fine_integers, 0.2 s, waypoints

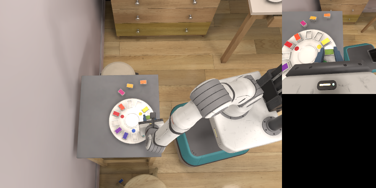R 462 -35 834, -7 -69 -73, -100 9 0, 31. Base. Camera 570 260 2072, -7 -32 -95, -97 24 0
46211,-3504,83422,16850,-18417,6675,3103,0,0,0

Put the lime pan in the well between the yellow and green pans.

46216,-3484,83330,16850,-18416,6677,4603,0,0,0
